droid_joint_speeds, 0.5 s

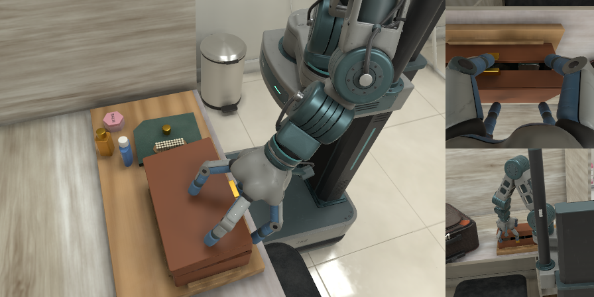R joints -73 11 15 140 26 7 7, 387 374 126, 51 3 -86, 57 74 36, 125, tips 0 -73 157, 72 0 157, 0 72 158, -72 0 157. Torso joints 584. Base. Camera 503 662 698, -21 -59 -78, -96 27 5

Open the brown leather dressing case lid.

[0.42, 0.03, -0.12, -0.61, -0.52, 1.05, -0.42, 0.22, 0.000, 0.000, 0.000, 0.000, 0.000, 0.000, 0.000, 0.000, 0.000, 0.000, 0.000, 0.000, 0.000, 0.000, 0.000, 0.000]
